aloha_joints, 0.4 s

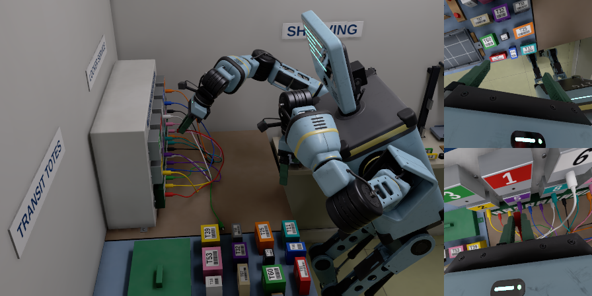R joints 144 25 -98 83 82 -77 60, 663 -129 288, 57 -1 -82, -2 -100 -1, 14. L joints 149 49 -76 117 126 -111 49, 356 214 334, 0 0 -100, -48 -88 0, 110. Torso joints 379. Base. Camera 626 1227 1056, -6 -84 -53, -100 8 -1
[2.597, 0.855, -1.326, 2.049, 2.208, -1.934, 0.862, 1.00, 2.509, 0.443, -1.705, 1.447, 1.434, -1.351, 1.048, 0.12, 0.379, 0.000, 0.000, 0.000]

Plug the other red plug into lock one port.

[2.597, 0.855, -1.326, 2.049, 2.208, -1.934, 0.862, 1.00, 2.477, 0.414, -1.699, 1.354, 1.426, -1.321, 0.981, 0.00, 0.379, 0.000, 0.000, 0.000]
